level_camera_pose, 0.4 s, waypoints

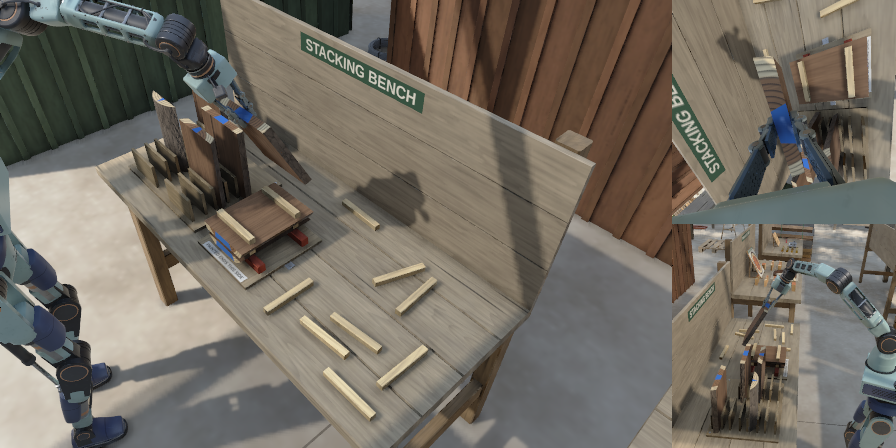R -224 716 1144, 36 87 33, -64 49 -59, 23. Base. Camera 1144, 1 69 72, 100 -1 0
R444679536536587533436549441023 B500500500

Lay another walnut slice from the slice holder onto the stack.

R448702534540584536438554443000
